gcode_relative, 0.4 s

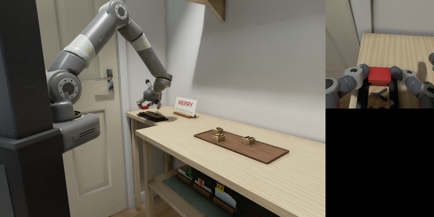R 691 15 67, 42 67 -62, 85 -53 1, 35, tips 0 -30 175, 30 94 176, 0 28 177, -30 95 176. Base. Camera -418 -599 306, 90 40 -20, 40 -92 -2

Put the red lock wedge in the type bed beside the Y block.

G91 G1 X1.2 Y2.7 Z-1.9 A-0.1 B0.1 C0.6 S20.0
